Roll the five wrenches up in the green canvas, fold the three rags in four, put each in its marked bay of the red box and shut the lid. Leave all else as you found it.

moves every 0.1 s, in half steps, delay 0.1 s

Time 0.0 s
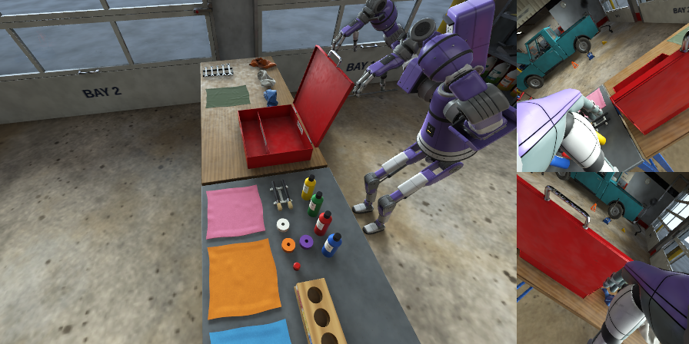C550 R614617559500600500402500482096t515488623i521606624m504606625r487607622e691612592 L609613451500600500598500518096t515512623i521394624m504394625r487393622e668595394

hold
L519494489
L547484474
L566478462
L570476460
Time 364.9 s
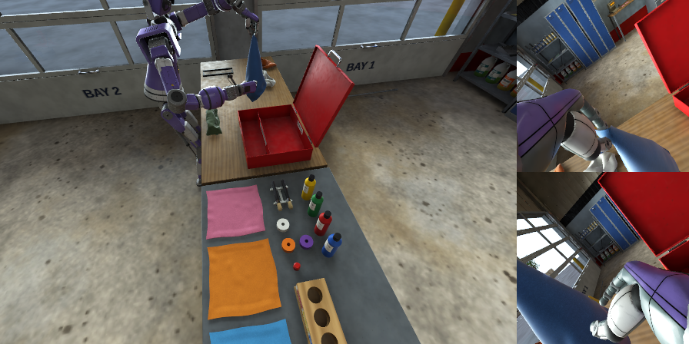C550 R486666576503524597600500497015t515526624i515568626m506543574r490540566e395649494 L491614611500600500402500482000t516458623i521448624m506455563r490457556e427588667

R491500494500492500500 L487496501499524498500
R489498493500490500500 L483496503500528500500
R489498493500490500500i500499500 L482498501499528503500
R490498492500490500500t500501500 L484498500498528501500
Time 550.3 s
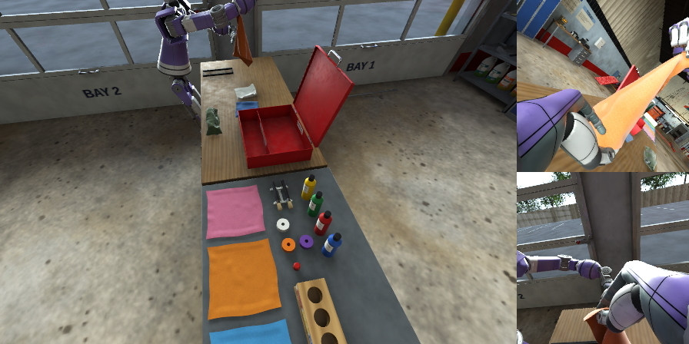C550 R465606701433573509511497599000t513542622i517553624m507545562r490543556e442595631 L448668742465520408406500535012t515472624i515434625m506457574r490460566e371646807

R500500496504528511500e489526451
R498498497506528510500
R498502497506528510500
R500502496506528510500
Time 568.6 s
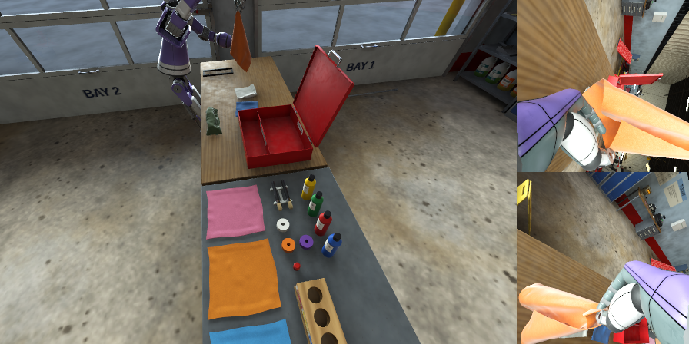C550 R464606702476591466595515473000t513542623i517553624m507545562r490543556e423556655 L453671728474448418442441556014t515474624i515433625m506457574r490460566e378664789

L504504484488504531500e500514484
L503506482486502532500e496518481
L503504482486502532500e492518479
L500506481486502532500e491516482
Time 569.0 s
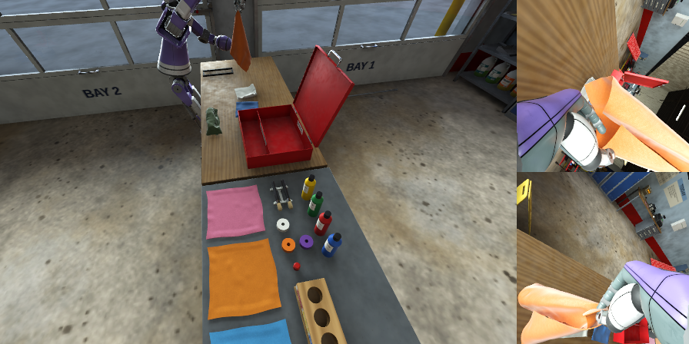C550 R464607702476591466595515473000t513542623i517553624m507545562r490543556e423556655 L454672724484437424457435563014t515474624i515432625m506457574r490460566e378668785

L501504483488502531500e491516482
R500500500 L502506480488504531500e490518480
L502504480486504532500e491516482
L501502483487502529500e489514486
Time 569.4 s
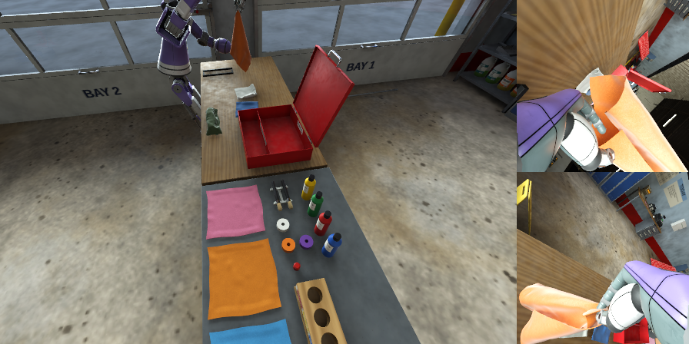C550 R464606702476591466595515473000t513542623i517553624m507545562r490543556e423556655 L456673720501427432476434571014t515474624i515432625m506457574r490460566e376672780

L502494485492500519500e492512486
L502492485e496510489
L504486484
L504486484
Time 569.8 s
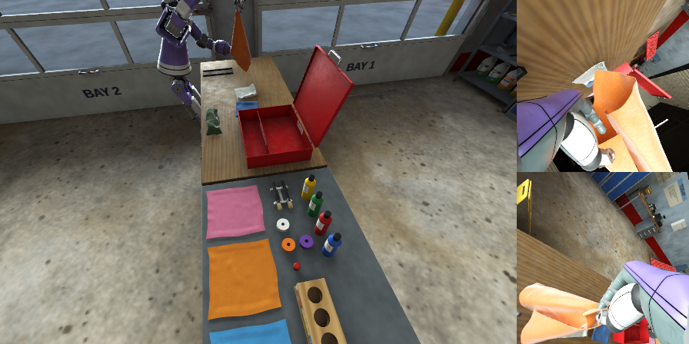C550 R464606702476591466595515473000t513542623i517553624m507545562r490543556e423556655 L456672716512423437486436575014t515474624i515432625m506457574r490460566e374674778

L502486485
L502486485
L502486485
L502488485
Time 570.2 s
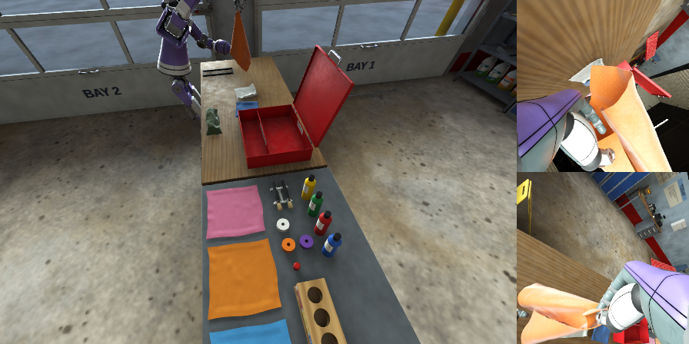C550 R464606702476591466595515473000t513542623i517553624m507545562r490543556e423556655 L457669713512423437486436575014t515474624i515432625m506457574r490460566e375675777

L501492490
hold
hold
hold
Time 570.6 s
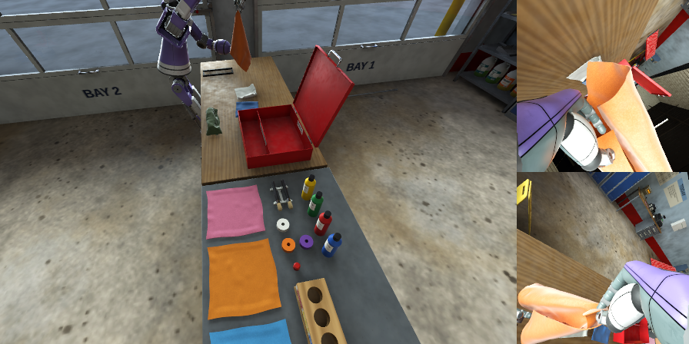C550 R464606702476591466595515473000t513542623i517553624m507545562r490543556e423556655 L458667711512423437486436575014t515474624i515432625m506457574r490460566e375675777

hold
hold
hold
hold
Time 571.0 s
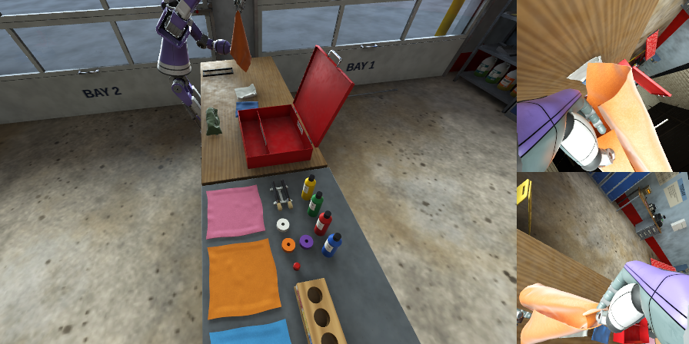C550 R464606702476591466595515473000t513542623i517553624m507545562r490543556e423556655 L457667711512423437486436575014t515474624i515432625m506457574r490460566e375675777

L502498496
L503498493
L502498492
L502496492500502500500
L502492492
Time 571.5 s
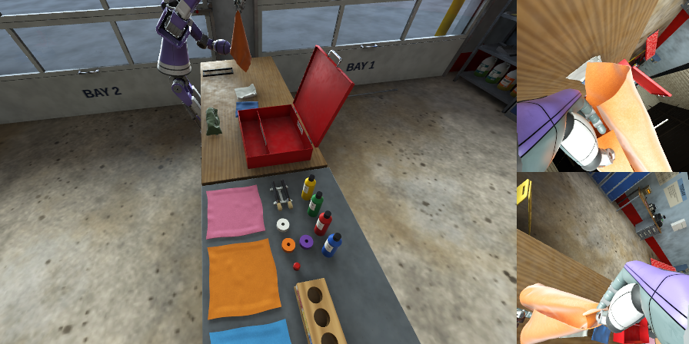C550 R464606702476591466595515473000t513542623i517553624m507545562r490543556e423556655 L458666710512423437486436575014t515474624i515432625m506457574r490460566e376675776

L503488493
L501486495
L500488496
L501494497
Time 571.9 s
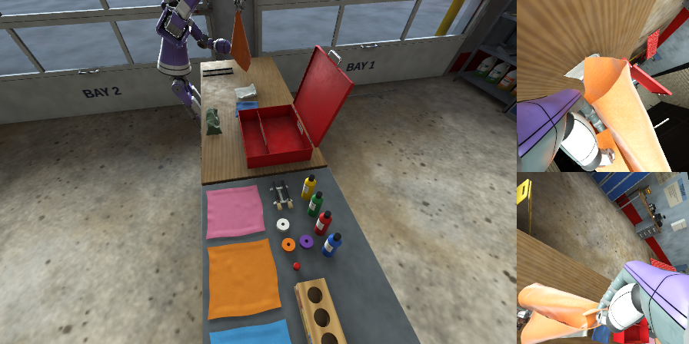C550 R464606702476591466595515473000t513542623i517553624m507545562r490543556e423556655 L458664708511423437487436576014t515474624i515432625m506457574r490460566e376675776

L500498500
hold
hold
hold
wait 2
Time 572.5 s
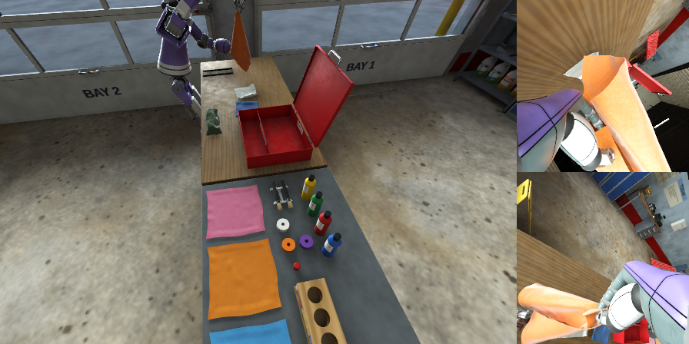C550 R464606702476591466595515473000t513542623i517553624m507545562r490543556e423556655 L458663708511423437487436575014t515474624i515432625m506457574r490460566e376674776

Lt500499500i500502500
Lt500497500i500503500m500500499
Lt500501500i500499500m499500500
Lt500498500i500502500
Lt501492498i501508498m500500498r500500498
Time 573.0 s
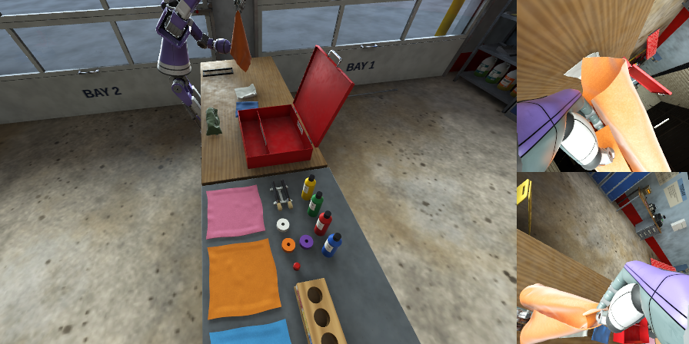C550 R464606702476591466595515473000t513542623i517553624m507545562r490543556e423556655 L458663708511423437487436575013t515473624i515433625m506457574r490460566e376674776

Lt500498500i499502500m501500500r501500500
Lt500498500i500502500r500500501
Lt499504501i499496501r500500501
Lt500499500i500501500
Lt501491498i501509498m499500498r500500498
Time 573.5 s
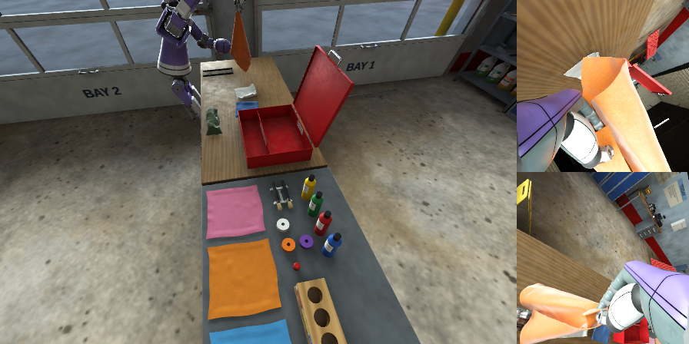C550 R464606702476591466595515473000t513542623i517553624m507545562r490543556e423556655 L458663708511423437487436575007t515470624i515437625m507457574r490460566e376674776

Lt500498500i500502500m499500500r499500500
Lt500499500i500501500r500500501
L500500500500498500500t500493498i501506498m500500499r500500499
Lt501485495i502515494m500500497r500500497
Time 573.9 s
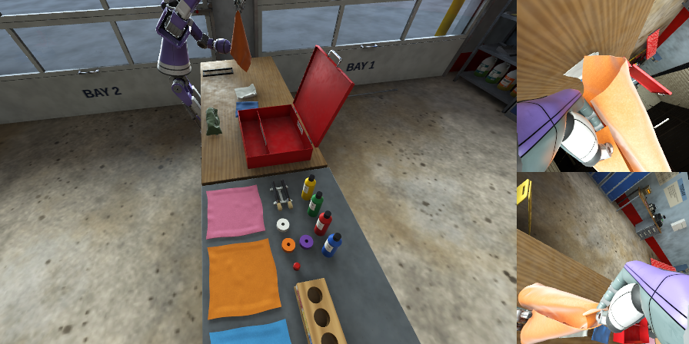C550 R464606702476591466595515473000t513542623i517553624m507545562r490543556e423556655 L458663708511423437487436575003t515466623i516440625m506457574r490460566e376674776

Lt501486495i502514495r500500497
Lm500500497r500500497
Lt501488496i502511496m500500497r500500497
Lm500500497
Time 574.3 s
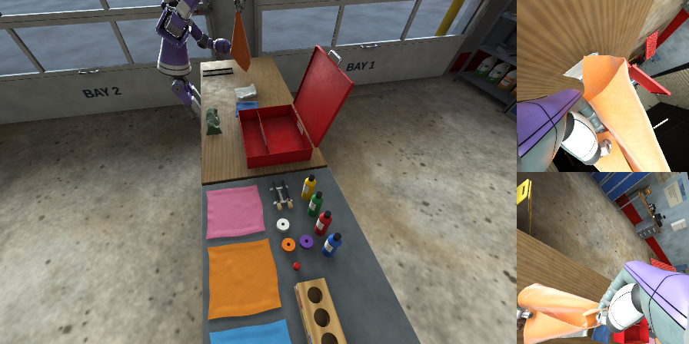C550 R464606702476591466595515473000t513542623i517553624m507545562r490543556e423556655 L458663708512423437486436575000t516461622i517446623m506457571r490460563e376675776

Lt501487495i502512495m500500497r500499497
Lt501487495i502513495m500500497
Lm500500497r500499497
Lm500500497
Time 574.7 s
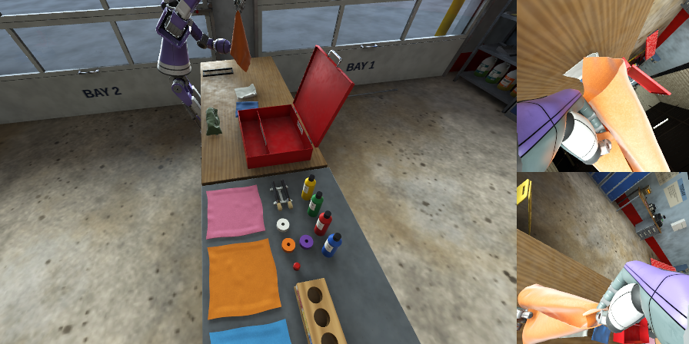C550 R464606702476591466595515473000t513542623i517553624m507545562r490543556e423556655 L458663708512423437486436575000t515461622i517446623m506456567r490459559e376675776

Lt502486495m500499498r500499498
L500498500m500499498
Lr500499499
Lt502485495i503514495r500499499
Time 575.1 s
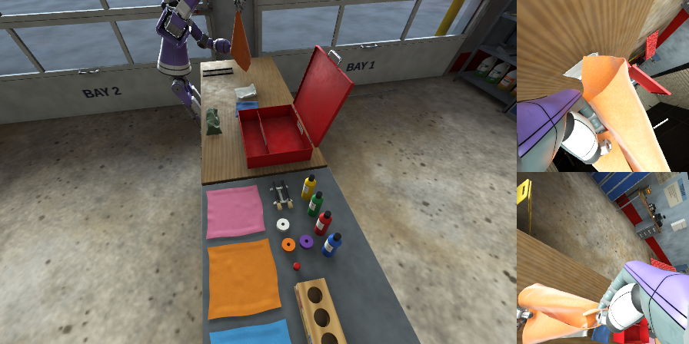C550 R464606702476591466595515473000t513542623i517553624m507545562r490543556e423556655 L458663708512423437486436575000t515461622i517446624m506455564r490458556e376675776

Li503514494
hold
Lt501484494i501515493
hold
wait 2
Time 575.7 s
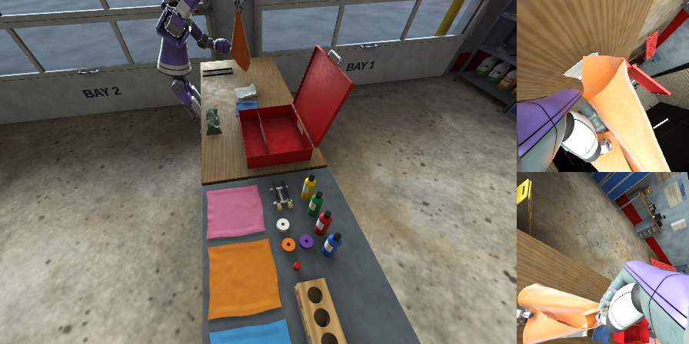C550 R464606702476591466595515473000t513542623i517553624m507545562r490543556e423556655 L458663708512423437486436575000t516460623i518446624m506455563r490457555e376675776

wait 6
R501500497502502499500 L498494508507500489500
R500500493505504497500 L496486516514498477500
R501500490505506497500 L495484519517498474500
R499502491505506497500 L495484519517498474500
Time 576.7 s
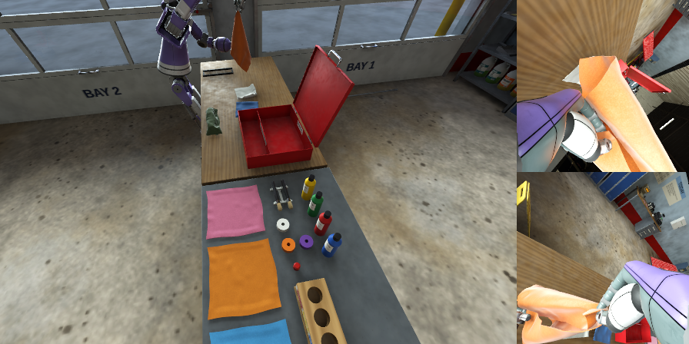C550 R464607701477592468595515472000t513542623i517553624m507545562r490543556e423556654 L458662710506426433480433572000t516460623i518446624m506455563r490457555e376673778

R500502493505506497500 L497482518517498474500
R500500493506506494500 L494482518518498475500
R502500492506506494500 L494484518518498475500
R499500491505506497500 L494482518517498474500
